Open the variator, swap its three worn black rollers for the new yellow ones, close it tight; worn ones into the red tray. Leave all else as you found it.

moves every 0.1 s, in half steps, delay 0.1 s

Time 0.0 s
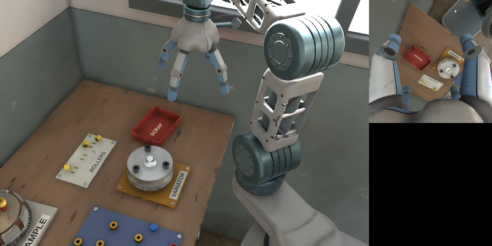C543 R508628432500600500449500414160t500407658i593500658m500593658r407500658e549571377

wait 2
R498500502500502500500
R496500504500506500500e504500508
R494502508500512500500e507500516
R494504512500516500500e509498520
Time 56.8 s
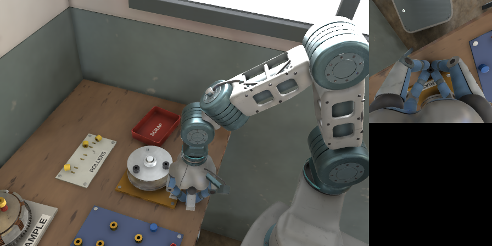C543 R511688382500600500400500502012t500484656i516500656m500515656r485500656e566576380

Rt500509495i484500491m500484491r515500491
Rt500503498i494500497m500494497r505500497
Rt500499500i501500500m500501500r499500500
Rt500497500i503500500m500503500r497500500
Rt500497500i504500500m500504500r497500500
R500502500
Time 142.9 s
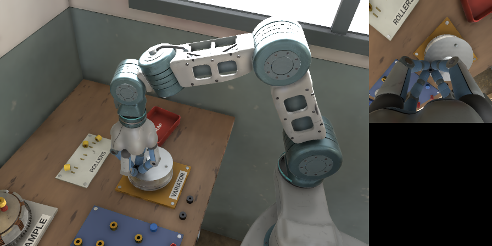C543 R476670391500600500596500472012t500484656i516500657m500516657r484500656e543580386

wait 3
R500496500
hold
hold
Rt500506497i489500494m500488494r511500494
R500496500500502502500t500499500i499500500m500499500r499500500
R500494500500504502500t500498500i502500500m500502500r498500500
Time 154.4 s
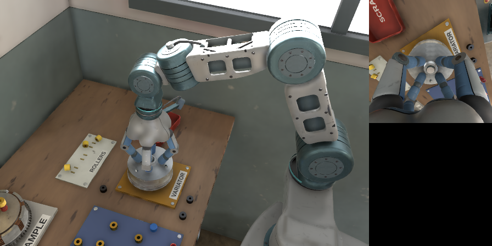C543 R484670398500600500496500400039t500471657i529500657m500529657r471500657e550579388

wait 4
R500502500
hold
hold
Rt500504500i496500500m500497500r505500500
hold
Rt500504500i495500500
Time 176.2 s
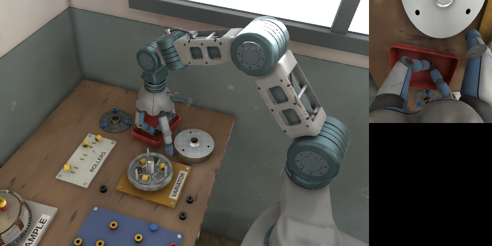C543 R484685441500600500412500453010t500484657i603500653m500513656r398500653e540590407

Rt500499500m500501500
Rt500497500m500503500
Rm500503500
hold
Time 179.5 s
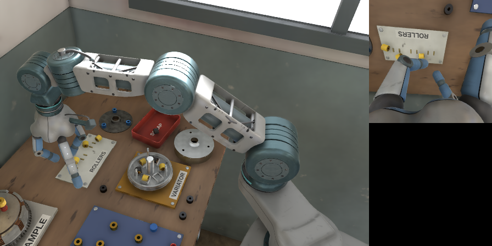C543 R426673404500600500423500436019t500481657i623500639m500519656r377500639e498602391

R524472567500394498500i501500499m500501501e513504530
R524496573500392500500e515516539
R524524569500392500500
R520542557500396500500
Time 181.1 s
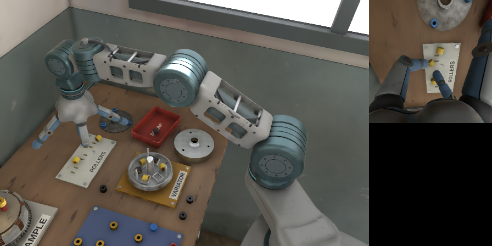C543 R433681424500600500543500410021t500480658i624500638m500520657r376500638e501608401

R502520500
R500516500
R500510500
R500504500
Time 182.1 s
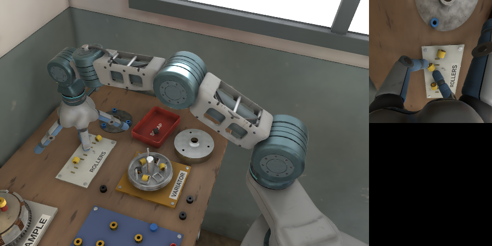C543 R433685424500600500543500410015t500484658i624500638m500518657r376500638e501609401

Rt500504500m500495500
Rt500502499i499500501m500497499r501500500
Rt500505497i495500505m500493496r503500503
R500502500500502500500i493500506m500492495r507500506
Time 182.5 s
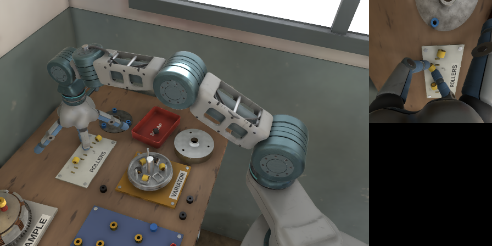C543 R433685424500600500543500410012t500485658i624500638m500516658r376500638e501609401

Rt500506497m500491496
Ri493500505r507500505
Ri493500505r507500505
R500492500i493500505r507500505
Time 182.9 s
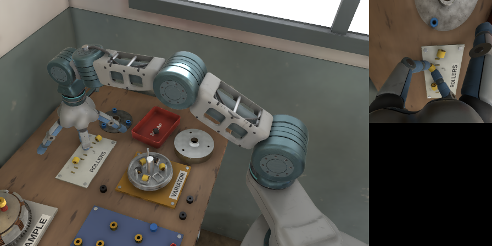C543 R433685424500600500542500409010t500486657i616500645m500515657r384500644e501609401

R500476500i493500505r507500505
R504458498500504500500i493500505r507500505
R514446492500512500500i493500504r507500505e522476495
R533442481500524500500e538464491
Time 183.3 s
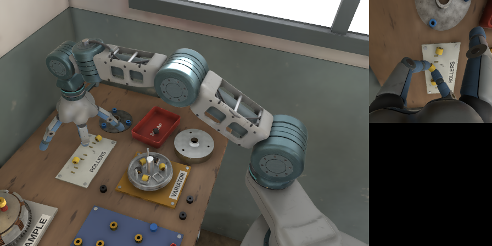C543 R434678424500600500538500408010t500486657i607500651m500515658r393500651e503606401

R557444468500536500500e560450486
R573452458500542500500i497500501r500500499
R582460455500544500500
R586468453498546498500
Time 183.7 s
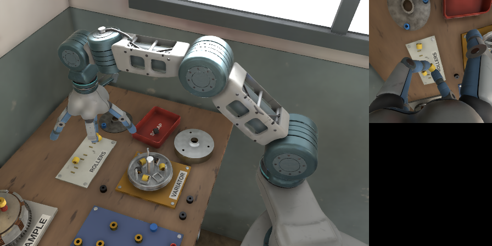C543 R448668416499600501511501401010t500486657i602500653m500515658r395500652e518595397

R586474451498546498500m500491496r503500502
R588478451498546498500
R590482449498546498500
R590486449498544498500
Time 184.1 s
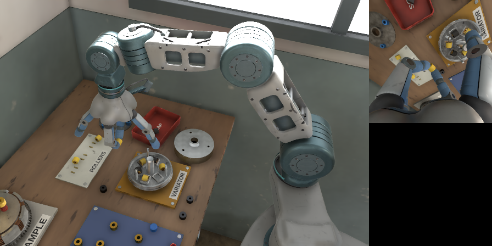C543 R466663406499600500478500403010t500486657i602500653m500515658r397500654e536584392

R590492449500544498500
R586498453500544500500e581478475
R577508457498542500500
R561516466498534498500
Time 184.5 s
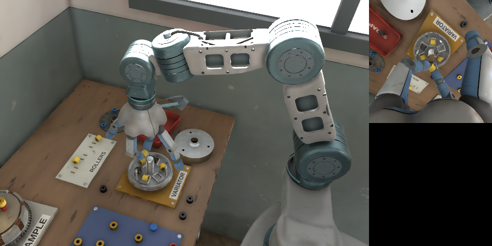C543 R482662397499600501452500412010t500486657i602500653m500515658r398500654e550579387

R535522477498522498500
R516520489498512498500
hold
hold
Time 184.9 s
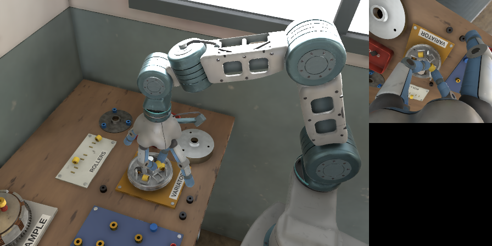C543 R489666393500600500439500421010t500486657i602500653m500515658r398500654e557578385

hold
hold
R498518504500502500500
R498534504500504500500
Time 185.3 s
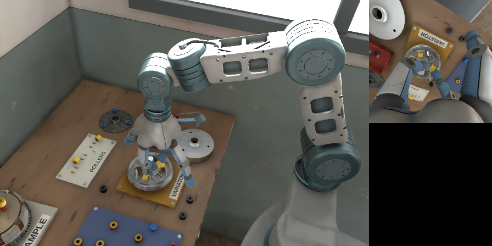C543 R489666393500600500439500421010t500486657i602500653m500515658r398500654e557578385

R500542504500504500500
R500540502
R500532500
R500522500
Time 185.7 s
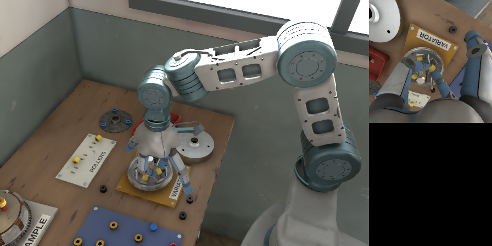C543 R489676393500600500438500422010t500486657i602500653m500515658r398500654e553580386

R498512498
R498506496
R498506496
R502508498
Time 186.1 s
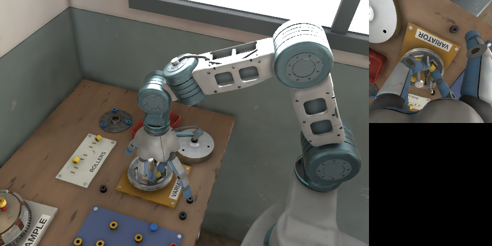C543 R489677393500600500438500422010t500486657i602500653m500515658r398500654e553580386

R502506500t500505499m500490495r500500499
hold
hold
hold
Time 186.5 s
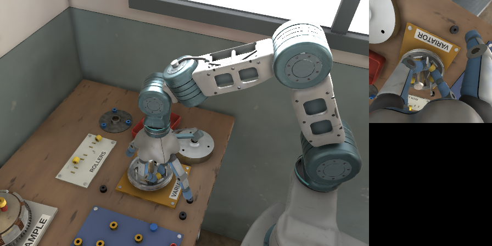C543 R489678393500600500438500422010t500486658i602500653m500515658r398500653e552580385

R500500500t500503498m500493496
R498498498t500501500m500497499
Rt500499500m500501500
R498496498t500497500m500503500
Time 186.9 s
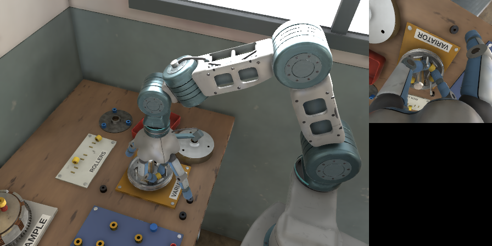C543 R489678393500600500438500422011t500485658i602500653m500516658r398500653e552580385

R496492498t500495500m500505500
R496486500t500494499i510500494m500505499r491500495
R498476500i513500492m500502500r488500493
R500466500t500499499i518500488r483500489
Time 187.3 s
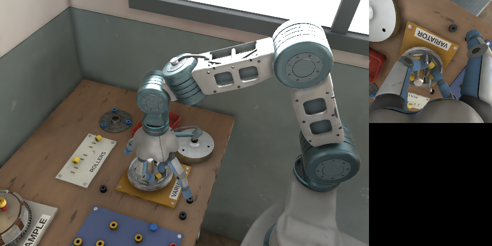C543 R488676392500600500438500422021t500480658i606500651m500520657r394500651e553580385

R500450500500490500500i513500491r486500490
R498434502500476500500t500501500i510500492
R490428506500448500500r494500495
R478434509500426500500r496500497
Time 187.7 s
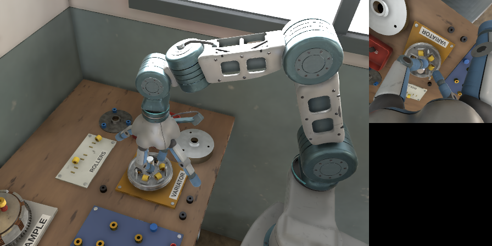C543 R488664393500600500448500415021t500480657i621500640m500520658r379500641e556577385

R461458515500420498500i502500499
R453486518500426498500
R455518519500426500500e456522509
R463540515500426502500
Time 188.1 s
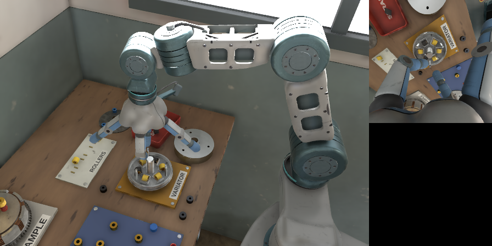C543 R479658396500600499507499400021t500480657i624500638m500520658r376500638e549579387

R480542509502442502500
R490534504502460500500
R498518500502480500500
hold
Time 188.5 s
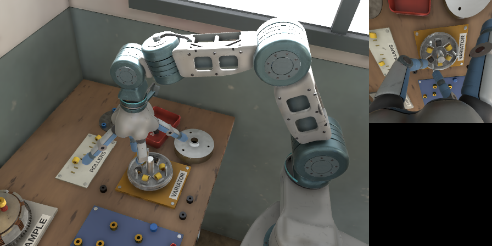C543 R476665397501600500538500407021t500480657i624500638m500520658r376500638e545581388

hold
hold
R500516500
R500532500
R500544500
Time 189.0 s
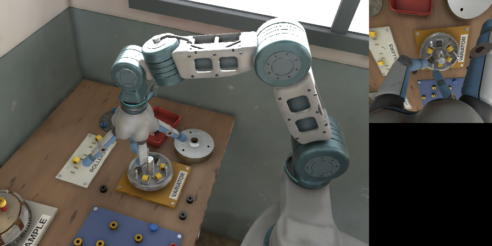C543 R476667398500600500538500408021t500480657i624500638m500520658r376500638e544582388

R502544500
R502536500
R500526500
R500518500
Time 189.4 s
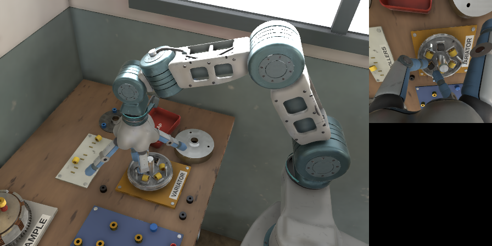C543 R476676398500600500538500408021t500480657i624500638m500520658r376500638e542583388

R500514500
R500510500
R500504500
hold
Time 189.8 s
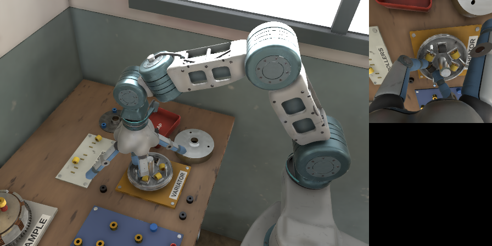C543 R476678398500600500538500408020t500480657i624500638m500519657r376500638e541584388

Rm500502500
hold
Rt500505500m500501500
R500500498
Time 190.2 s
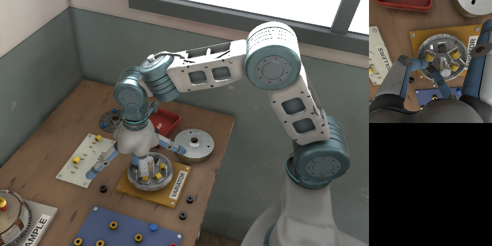C543 R476678398500600500538500408020t500480657i624500638m500519657r376500638e541584388

Rt500505500m500502501
Rt500503500m500501501
Rt500502499i499500501m500497499r501500501
Rt500503498i495500504m500494498r505500504
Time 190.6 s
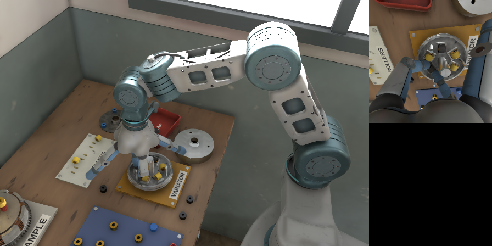C543 R476678397500600500538500408014t500485657i624500638m500519657r376500638e541584388

Ri493500506m500494497r507500506
Ri493500506m500496499r507500506
R500498500i493500505m500497499r507500505
R500494500i495500504r505500504
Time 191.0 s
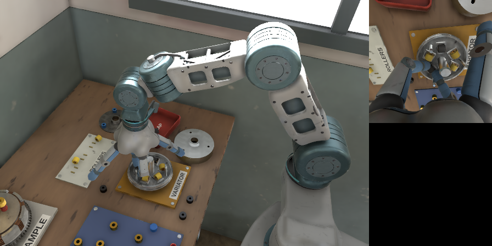C543 R476678397500600500538500408012t500486656i617500644m500517656r383500644e541584388

R500490500t500501500i497500502
R502484500i497500502r503500502
R502476500
R502466500t500502499r501500500
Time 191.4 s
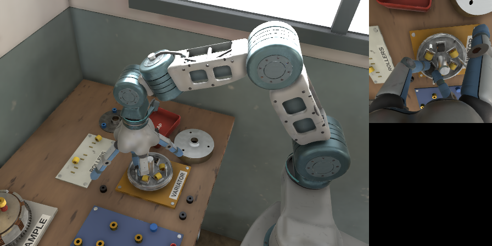C543 R476676397500600500538500408012t500486657i613500647m500517657r387500647e542583388

R500456502498502500500r501500500
R500450508498508500500
R503458526500524500500
R506476554500544500500
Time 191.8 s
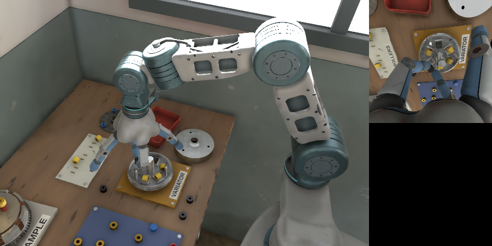C543 R476668398500600500536500407012t500486657i611500648m500517657r389500648e545581388

R509492580500562500500e499512528
R511504598500576500500e499520534
R513512604500582500500i499500500m500496498r500500501e491516540
R512518606500584500500t500503499i498500501r502500501e487516544
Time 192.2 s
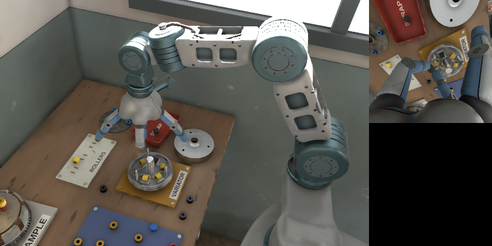C543 R478665413500600500495500400012t500486657i611500648m500517657r389500648e546583393

R510526606500584500500i497500502m500495498r503500502e486522546
R513532604502584500500t500504498i495500503m500494497r505500503e484528546
R511540596502580500500i495500503r505500503
R509548580502576500500i495500503r505500503
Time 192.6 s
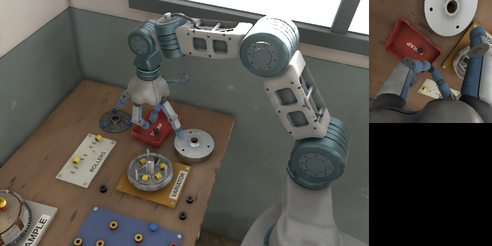C543 R481670435500600500439500421011t500487657i609500650m500517656r391500650e543587403

R506554556500558500500t500503499i496500502r504500502
R503556526500532500500i497500502r503500502
R502548506502512500500
R500534498
